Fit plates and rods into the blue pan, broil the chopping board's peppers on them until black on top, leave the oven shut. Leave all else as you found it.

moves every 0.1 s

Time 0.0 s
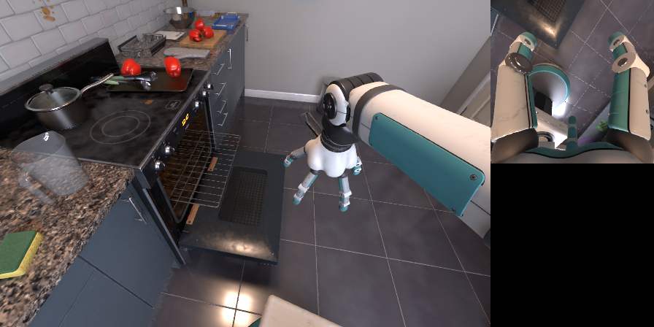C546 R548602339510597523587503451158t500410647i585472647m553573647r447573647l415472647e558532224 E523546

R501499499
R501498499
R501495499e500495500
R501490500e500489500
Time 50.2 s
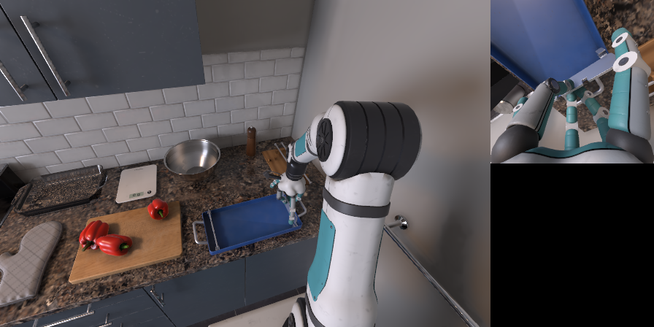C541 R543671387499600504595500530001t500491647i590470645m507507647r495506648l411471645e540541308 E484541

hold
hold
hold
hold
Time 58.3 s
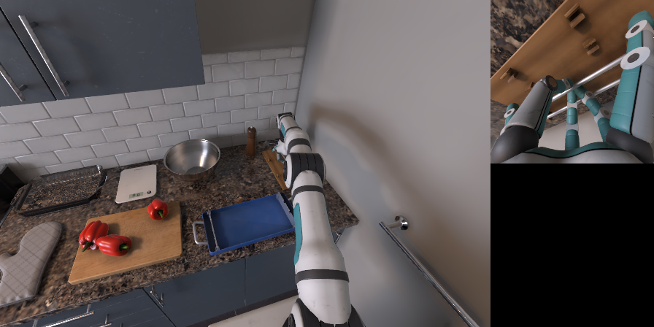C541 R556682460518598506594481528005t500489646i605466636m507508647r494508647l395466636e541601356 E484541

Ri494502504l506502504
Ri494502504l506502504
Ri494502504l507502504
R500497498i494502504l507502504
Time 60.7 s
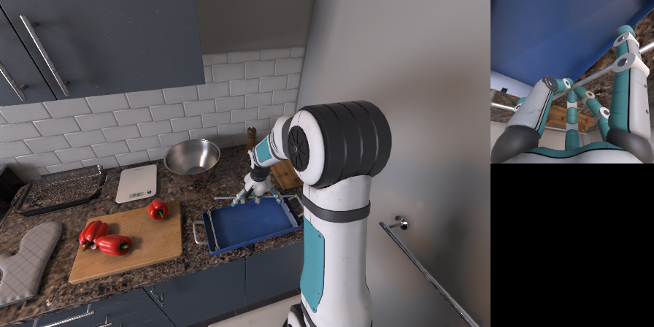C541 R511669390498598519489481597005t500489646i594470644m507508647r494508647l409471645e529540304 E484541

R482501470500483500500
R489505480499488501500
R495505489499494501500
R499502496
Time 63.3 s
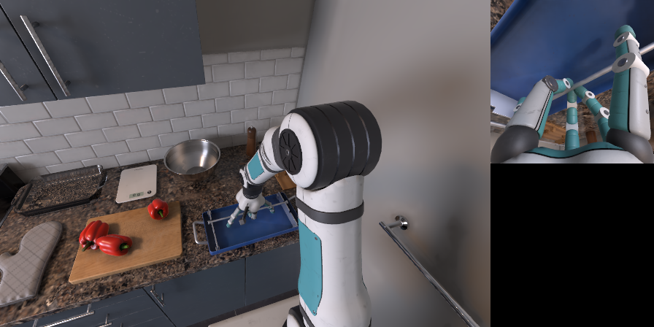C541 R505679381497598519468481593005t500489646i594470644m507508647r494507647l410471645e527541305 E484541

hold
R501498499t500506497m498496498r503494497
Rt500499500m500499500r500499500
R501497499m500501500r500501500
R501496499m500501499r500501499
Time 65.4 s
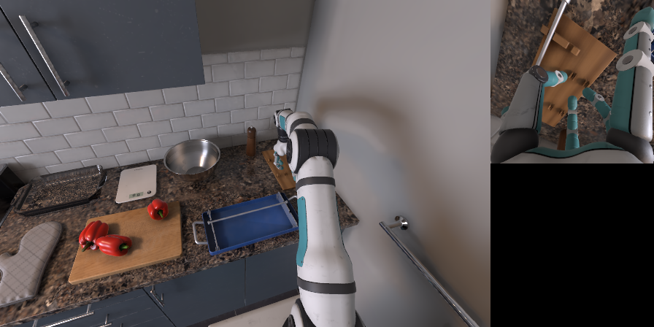C541 R552671444518598500402518505038t500473646i609465633m516522646r484522647l387463629e539578347 E484541

R531499542501477492500
R526500536501481493500
R518502526501486495500
R511505516501491497500
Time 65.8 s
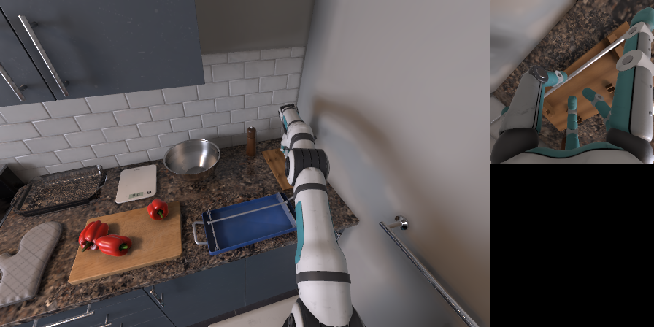C541 R563671460526596506407527476038t500473646i609465633m516522646r484522647l387463629e541598355 E484541

R506503507501495498500
R502501501
hold
hold
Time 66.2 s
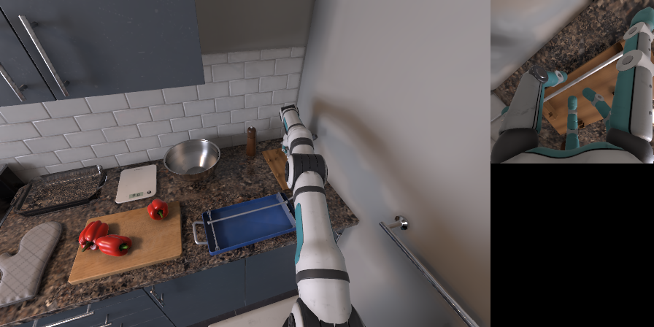C541 R565673462528596508408529472038t500473646i609465633m516522646r484522647l387463629e542602356 E484541

hold
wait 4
R499499498
hold
hold
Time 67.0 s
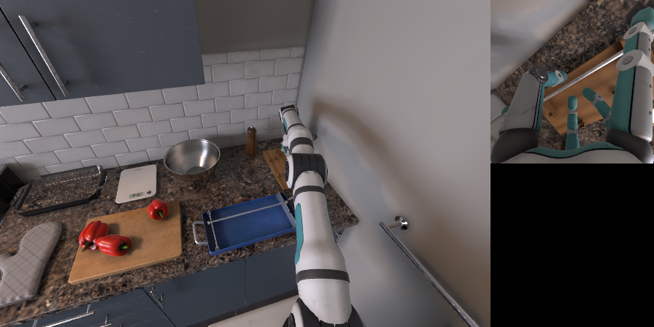C541 R565673462528596508408529472038t500473646i609465633m516522646r484522647l387463629e542601356 E484541

hold
R500504498501500500500t500502500m499498500r502497500
R500510498t500504500m498496500r503496500
R500513498t500504500r503496500
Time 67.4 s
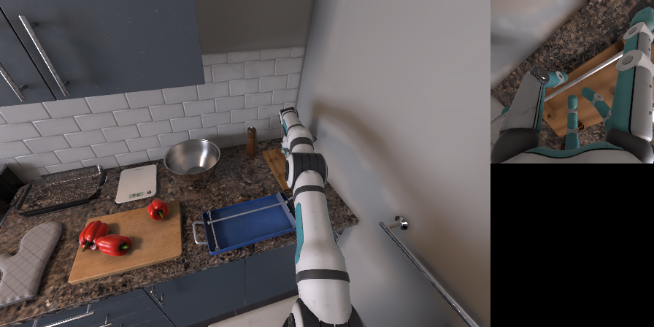C541 R564676462528596509408529473033t500475646i609465633m515520646r486520647l387463629e542601356 E484541

R501514498t500504500m498496500r503495500
R501513499t500504500m497496500r503495500
R500512499t500504500r503495499
R500507499t500504500m497496500r503495499
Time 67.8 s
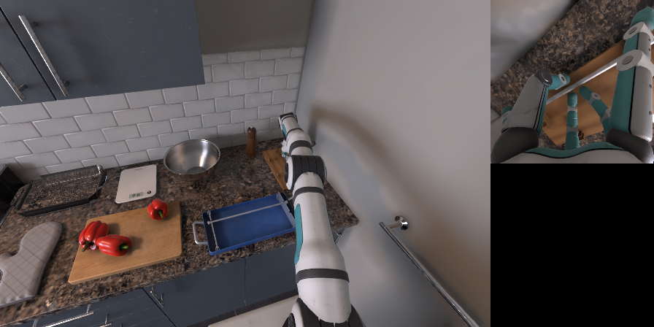C541 R565682462528596508408529473022t500480646i609465633m512516646r489514647l387463629e542603356 E484541

Rt500504500m497496500r503496500
R500498498t500504500m497496500r503496500
Rt500504500m497496500r503496500
Rt500504500m497496500r503496500
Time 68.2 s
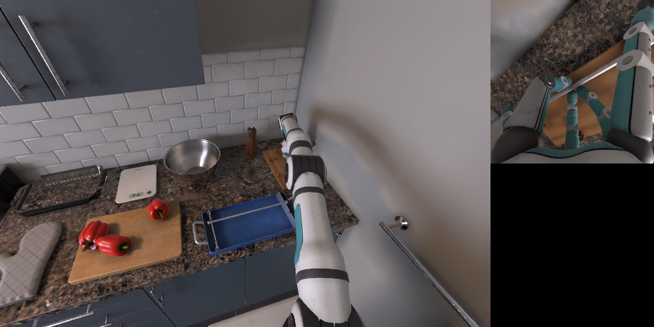C541 R565682462528596509408529473012t500485646i609465633m509512647r492510647l387463629e542603356 E484541

Rt500504500m497496500r503496500
Rt500504500m497496500r501499500
Rt500505500m496495499r500500499
Rt500499500m495494500
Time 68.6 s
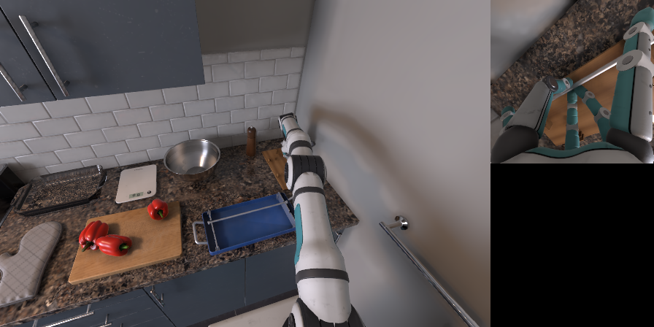C541 R565682462528596509408529473007t500488647i609465633m507509648r493510647l387463629e542603356 E484541

Rt500503498m497497498r503496498
Rt500507495i502499498m496494495r506492496l504501503
Rt500512493i499500501m494491492r508490494l506502505
Ri496501504l506502505
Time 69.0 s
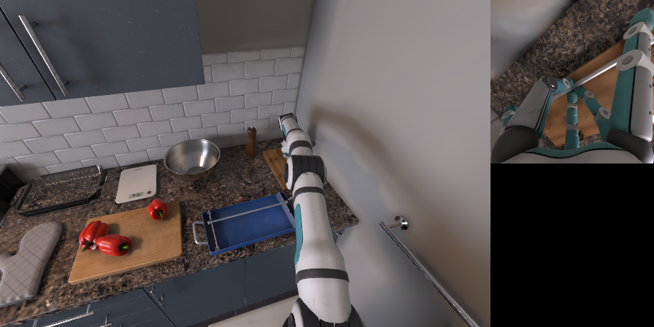C541 R565682462528596509408529473005t500489646i607465634m506508647r494508647l391465633e542603356 E484541

Ri495502504r507491494l506502505
Ri494502504l506502505
Ri494502504l506502505
Ri494502504l506502504
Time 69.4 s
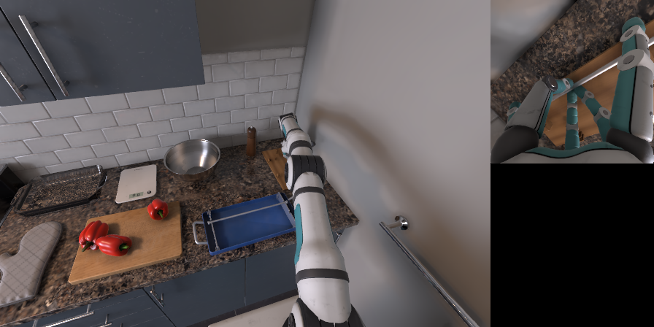C541 R565682462528596509408529473005t500489646i600468639m506508647r494508647l398467638e542603356 E484541

Ri493502504l506502504
Rl506502504
R500497499i495501503l507502504
R500489499i495501502
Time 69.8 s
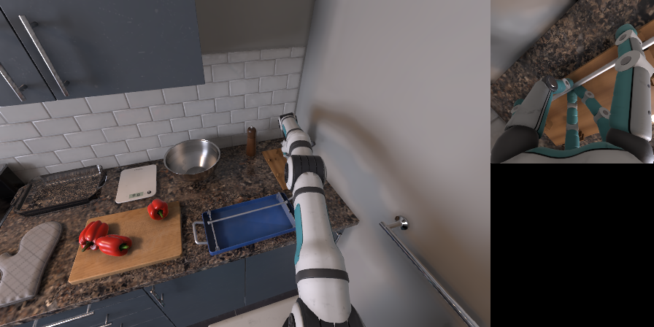C541 R565681462528596509408529473005t500489646i594469643m506508647r494508647l405469643e542603356 E484541

R499479496500501500500
R494471487500505502500l503501501
R487471475500511503500i498501501r506490494l503501501
R479480464500517505500
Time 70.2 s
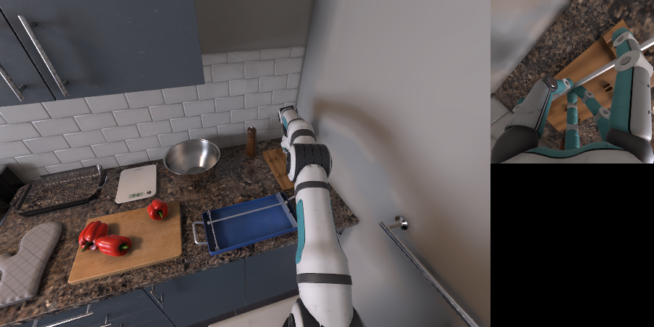C541 R561671455526596506405526484005t500489646i590470645m507508647r494508647l410471644e541591353 E484541

R474492456499520507500
R472498452499522507500
R471498450500524507500
R471498449501524508500
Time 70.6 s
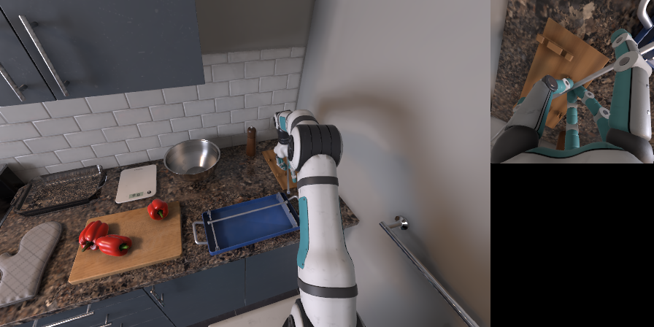C541 R548670435516599499403516516005t500489646i589471645m506508647r494508647l410471645e538571342 E484541

R471498448501524508500
R470498448501524508500
R470498448502524508500
R471498448503524507500
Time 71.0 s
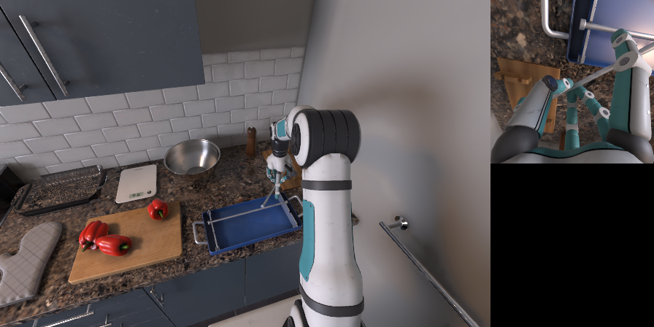C541 R535670413504600499414504550005t500489646i589471645m506508647r494508647l410471645e536555328 E484541

R471498448504524507500
R471498449504524507500
R471498449504524506500
R471499448505524505500
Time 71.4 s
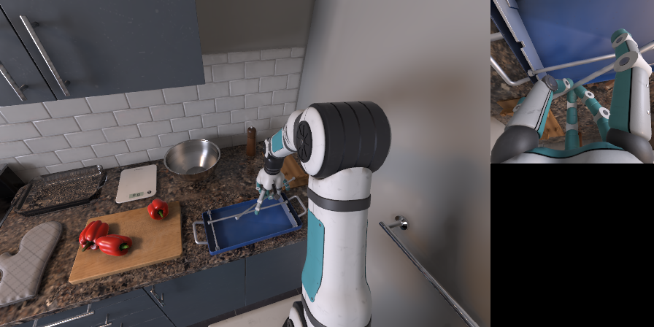C541 R522669391497600507437493578005t500489646i589471645m506508647r494508647l410471645e533543311 E484541

R471499448506523505500
R473498452505522504500t500510495m495491494r507490493l501500500
R476499457504520504500
R482502468503515503500
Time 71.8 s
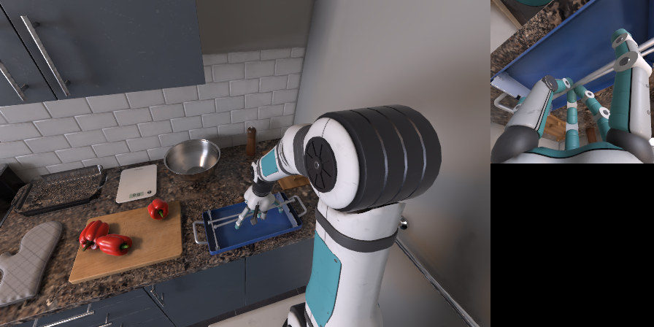C541 R511669372495599516465483592005t500488647i589471645m507507647r494507647l411471645e532536294 E484541

R490505480502509502500
R496504491501504501500
hold
hold
Rt500511493m494493495r506491494
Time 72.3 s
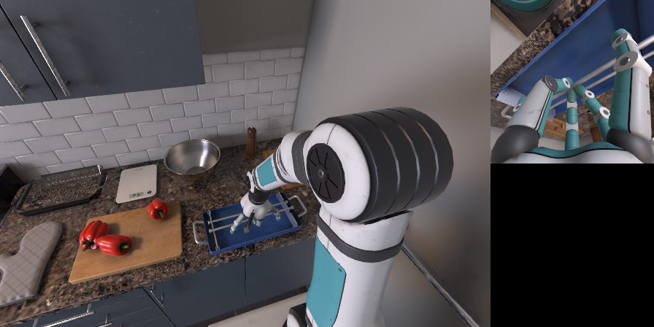C541 R509671368495598518470481594004t500488647i589471645m507507647r494507647l411471645e532535290 E484541

hold
hold
hold
hold
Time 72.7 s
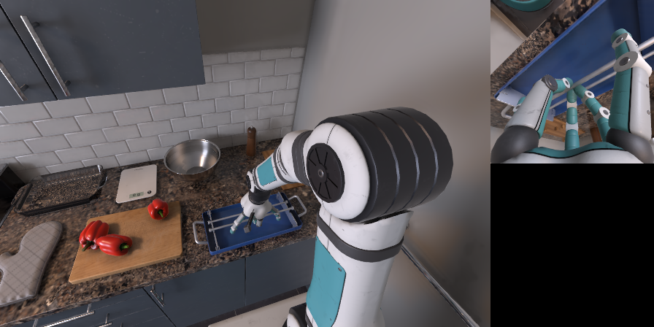C541 R509671368495598518470481594004t500488647i589471645m507507647r494507647l411471645e532535290 E484541

hold
R502500500
hold
hold
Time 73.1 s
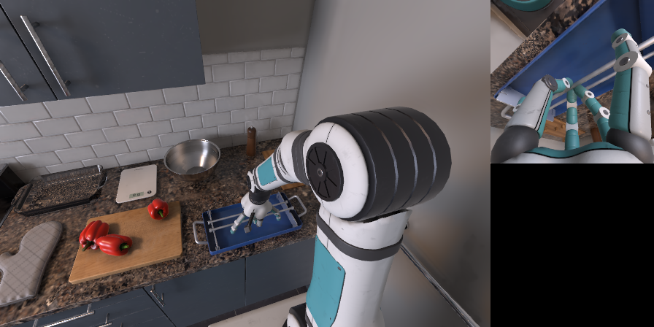C541 R509671369495598518470481594004t500488647i589471645m507507647r494507647l411471645e532535291 E484541

hold
R500502500501502498500
R499506501502503496500
R499509501502502497500
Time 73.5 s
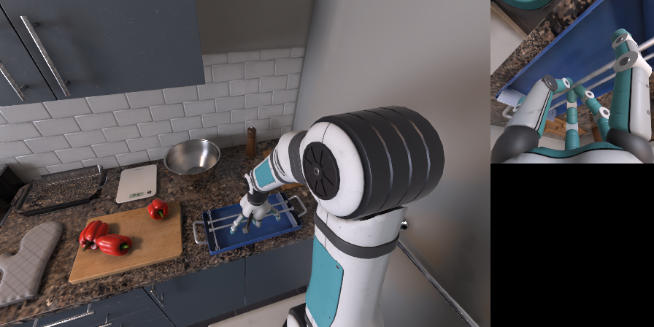C541 R509673369498598519472481594004t500488647i589471645m507507647r494507647l411471645e531536292 E484541

R500511500
R501511499m495493495r505490493
R502510499500500500500
R502506499
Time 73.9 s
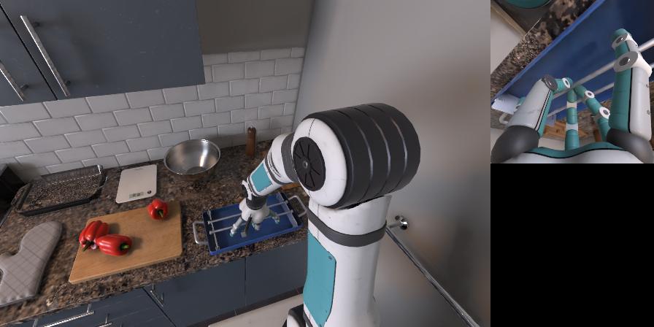C541 R508678369499598520472481594004t500488647i589471645m507507647r494507646l411471645e529537296 E484541

hold
hold
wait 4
R501498499t500506497m498497498r503495497
Rt500499500m500499500r500499500
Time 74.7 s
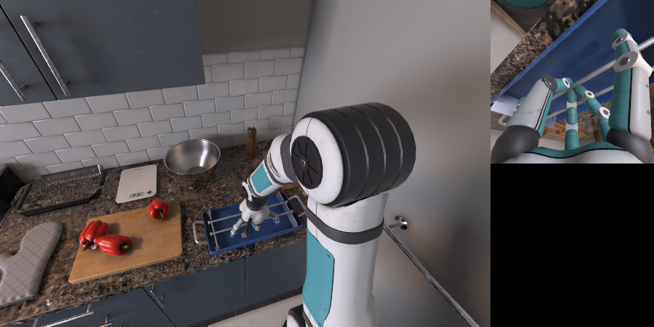C541 R509678369499598520472481594005t500487647i589471645m507507647r494507646l411471645e529537296 E484541

R501498499m500501500r500501500
R501496499m500501500r500501500
R501490499t500500499m500501499r499501499
R499483500t500499500i502500499m501502500r499502500l498500499
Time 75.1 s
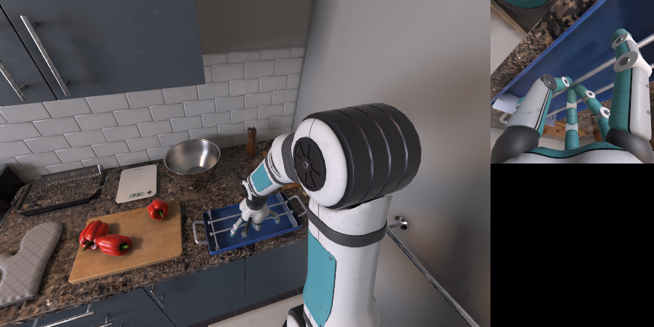C541 R509676369499598520472481594007t500486647i589471645m508508647r493508647l411471645e530536295 E484541

R491474501t500495500i512496493m503506500r497506500l487496493
R483470501t500492500i516495491m505508500r495508500l484495491
R479472502t500490500i516495490m506510500r494510500l486496492
R480478502t500490500i512496491m506510500r493510500l487496491
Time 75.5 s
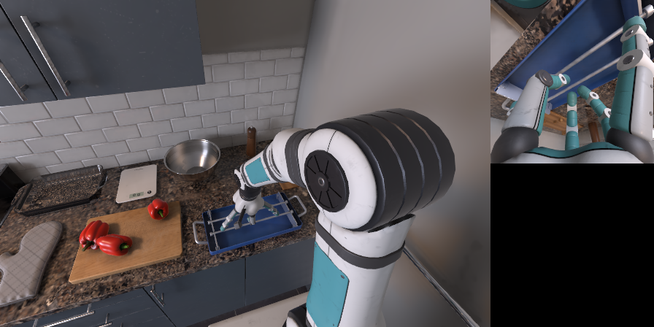C541 R502665370499598520472480594023t500479647i604466637m512515646r489514646l397467637e531535288 E484541

R487487502t500494500i508497493l491497493
Ri506498495l494498494
Rl497499497
hold
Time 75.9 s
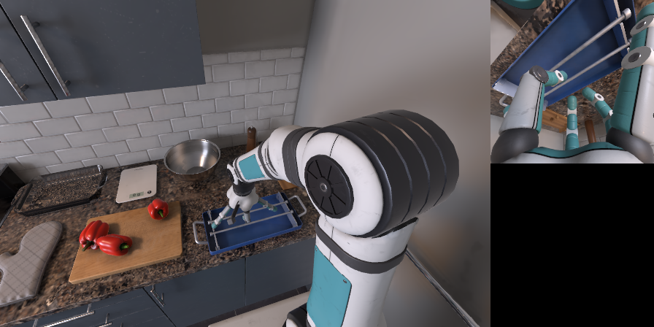C541 R498662370499598520472481594037t500473647i612463630m516521646r484521646l390464632e530534287 E484541

Rl496499496
hold
Rt500497501i499500500m502503501r498503501l498499498
Rt500482505i493502505m511515505r490515505l504501503
Rt500460505i484505511m524533505r476533505l515505510
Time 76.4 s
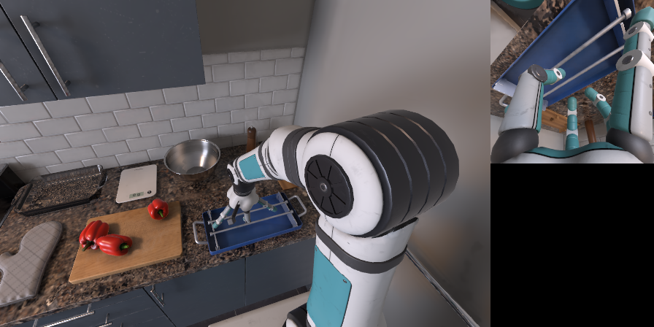C541 R499662370499598520472481594057t500463650i606465635m521529650r479529649l393465634e530534287 E484541

Rt500448500i480507512m531542500r468544500l522507513
Rt500457496i484505509m527538496r472538496l517506510
Rt500474495i489504504m517524494l511504504
Rt500487496r493510496l504501501
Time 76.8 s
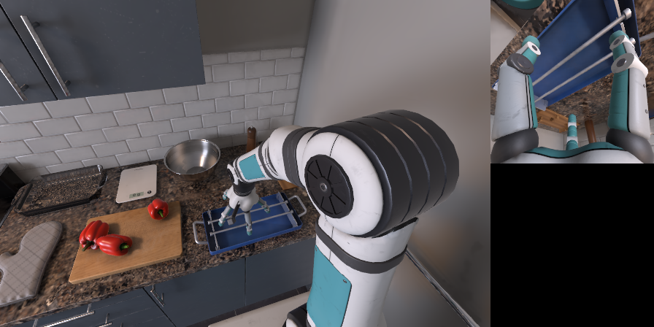C541 R499662370499598520472481594158t500413648i586472647m551571648r448571648l414472647e530534287 E484541

hold
hold
R490495501500496500500t500506500i499500500m499499500r501499500l502501500
R476490502500492501500t500512500i495501500m497496500r503496500l505502500
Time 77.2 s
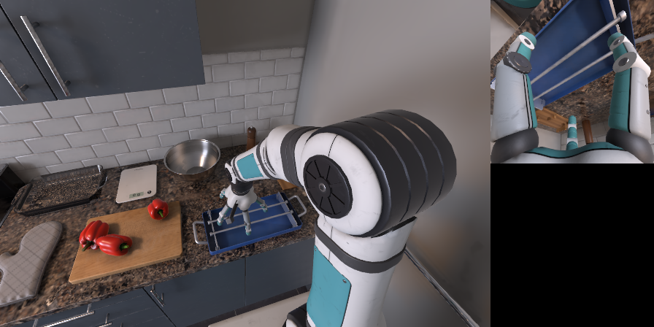C541 R495661371498598520468481593158t500412647i584473647m552572647r448572647l416473647e530534287 E484541

R461486504500488503500t500513500i492503500m495493500r505494500l508503500
R451483506500484504500t500510500i490503500m494492500r506492500l509503500
R444482506499481504500t500507500i490503500m494491500r506492500l510503500
R441484507500480504500t500505500i490503500m494491500r506491500l510503500
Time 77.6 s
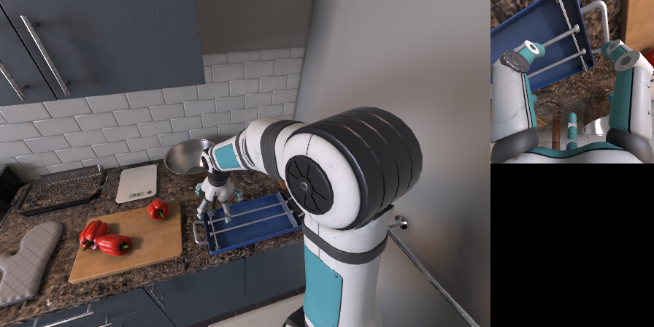C541 R473654373489598518448479583135t500426647i572476647m545562647r455562647l427476647e526536290 E484541

R439489507500480505500t500504500i490503500m494491500r506491500l511503500
R438492507500479506500t500504500i489504500m494491500r506491500l511503500
R438496507501478506500t500505500i489504500m493491500r506491500l511503500
R440500507501479506500t500507500i490503500m494492500r506492500l510503500
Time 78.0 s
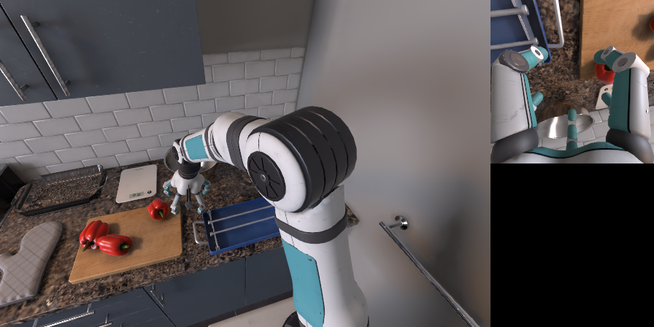C541 R445651376477597513426474562115t500431647i560481647m537551647r462552647l440480647e516540298 E484541

R443503507501480506500t500508500i496501500m497497500r503497500l504502500
R448504506501482506500t500508500i497501500m498497500r503497500l504502500
R461504505501486506500t500498500i497501500m498498500
R475503503501490504500t500501500i491503499m494492499r506492499l509503499
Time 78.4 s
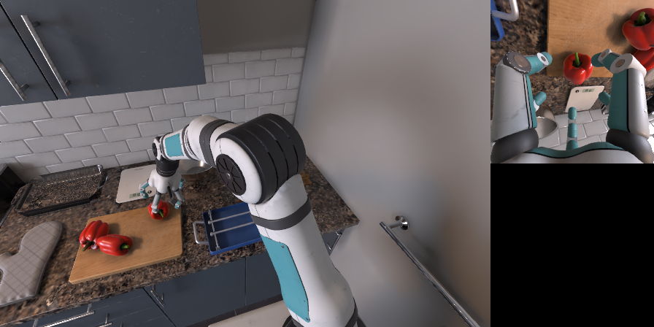C541 R425653378468595507415468543104t500437647i555482647m534548647r466548647l444482647e506546306 E484541

R489501501501495502500t500499500i499500500m499499500r500499500l501500500
R498499500t500505500
Rt500501500i502500500m501501500r499501500l498499500
Rt500504500i502500500m501502500r499501500l498499500
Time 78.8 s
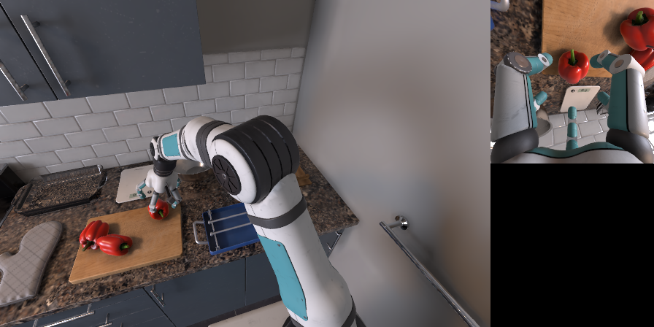C541 R423654379467594507415467540100t500439647i554483647m533546647r466546647l446482647e504548307 E484541

Rm501501500
hold
hold
R498509500
R494519501500500501500
